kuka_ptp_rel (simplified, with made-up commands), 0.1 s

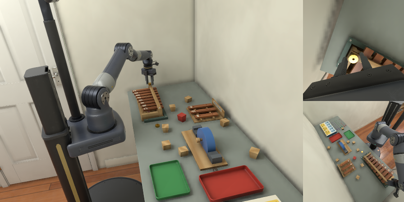R joints -45 71 34 0 75 14, 525 456 88, 0 -1 -100, 51 -86 1, 40. Torso joints 525. Base. Camera -17 -1040 737, 30 84 -45, 92 -38 -9

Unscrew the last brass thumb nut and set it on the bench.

PTP_REL {A1 0.01, A2 -0.20, A3 0.42, A4 0.01, A5 -0.43, A6 12.02}
GRIP(40.3)
